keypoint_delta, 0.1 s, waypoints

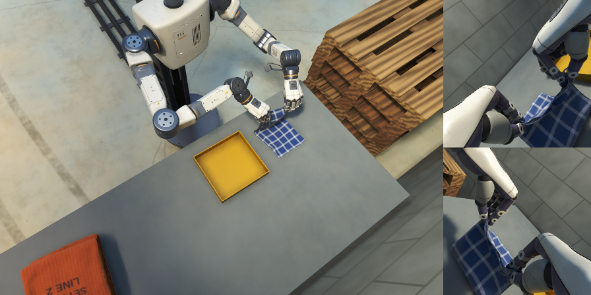R 208 1072 618, 23 96 -13, 84 -26 -47, 0, tips 15 38 125, 26 48 125, 9 51 127, -10 43 56, -22 41 51. L 321 1066 671, 4 96 -27, -13 27 95, 0, tips 14 -39 125, 19 -52 126, 4 -51 126, -13 -47 121, -28 -49 109. Base. Camera 2006, 2 91 40, 100 -2 0

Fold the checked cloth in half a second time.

R507506493494502504494503504t503524490i495490496m496488493r500500500l500500500 L504505493500500498500500498t504476490i500515494m500506497r500499500l500499500 B500500500
